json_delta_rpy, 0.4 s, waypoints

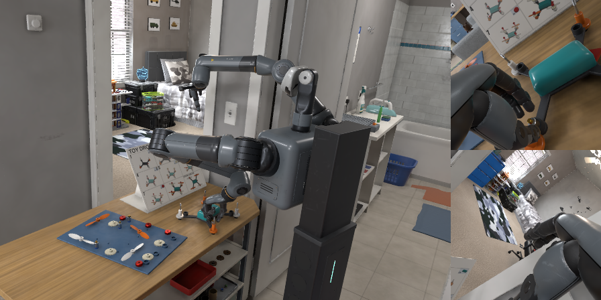R 686 -26 470, 24 -36 -90, 86 -36 37, 96, tips 17 -13 122, 29 106 123, 6 107 125, -18 107 121. L 332 112 62, 2 0 -100, -93 -37 -2, 20, tips 17 -29 123, 25 -65 124, 6 -66 124, -13 -41 58. Base. Camera -689 1024 828, 70 -64 -32, -65 -75 8

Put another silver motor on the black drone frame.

{"right": {"position": {"x": -0.4, "y": -0.1, "z": 0.1}, "thumb": {"thumb_x": 0.0, "thumb_y": 0.1, "thumb_z": 0.0}, "index": {"index_x": 0.0, "index_y": -0.1, "index_z": 0.0}, "middle": {"middle_x": 0.0, "middle_y": -0.1, "middle_z": 0.0}, "ring": {"ring_x": 0.0, "ring_y": -0.1, "ring_z": 0.0}}, "left": {"position": {"x": 34.8, "y": 51.2, "z": 44.4}, "rotation": {"roll": 0.0, "pitch": -0.1, "yaw": 5.8}, "grip": 0.27, "thumb": {"thumb_x": 0.0, "thumb_y": 4.8, "thumb_z": 0.0}, "index": {"index_x": 0.5, "index_y": -3.7, "index_z": 0.4}, "middle": {"middle_x": 0.0, "middle_y": -2.1, "middle_z": 0.1}, "ring": {"ring_x": 0.1, "ring_y": 1.3, "ring_z": 7.4}}}
